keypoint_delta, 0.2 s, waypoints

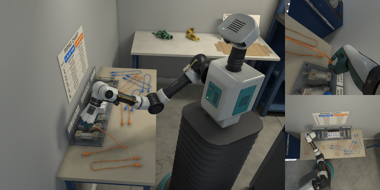R -266 855 805, -24 97 6, -31 -1 -95, 1, tips 15 35 124, 17 57 126, 7 45 62, -11 43 56, -22 42 51. Base. Camera 1864, 1 61 79, 100 -2 0

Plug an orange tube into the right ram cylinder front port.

R473494552563507473559507485t501512497i501488496m500500500r500500500l501499501 B500500500
